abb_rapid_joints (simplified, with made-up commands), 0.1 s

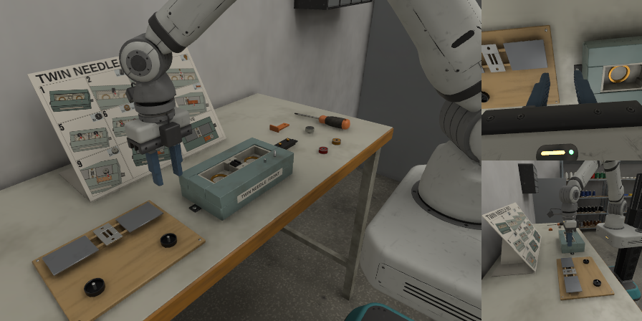R joints -35 33 96 0 51 39, 515 323 895, 0 -1 -100, -6 -100 1, 36. Torso joints 436. Base. Camera 38 640 1229, 58 -65 -49, -76 -65 -4
MoveAbsJ [-35.5,32.7,96.3,-0.2,51.3,38.8], v10, fine, tool0;
g_MoveTo 35.9;
Set_torso [435.8];
Set_base [0.0,0.0,0.0];

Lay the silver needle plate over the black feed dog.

MoveAbsJ [-38.8,37.6,87.8,0.1,54.6,42.0], v400, fine, tool0;
